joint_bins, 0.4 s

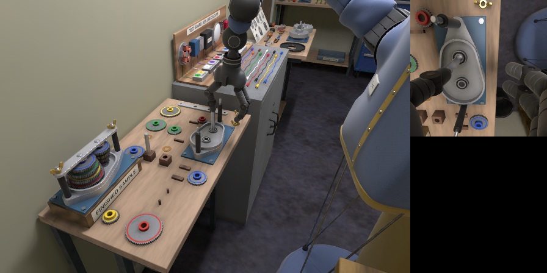R joints 125 36 -121 135 -66 10 20, 560 -161 132, 6 -1 -100, -96 29 -6, 79, tips 0 -52 175, 15 49 178, -15 49 178. Torso joints 645. Base. Camera 468 725 656, 15 -80 -58, -98 -19 0

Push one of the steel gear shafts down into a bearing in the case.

130 129 129 128 127 131 128 129 128 128 129 128 128 128 128 128 128 128 128 128 128
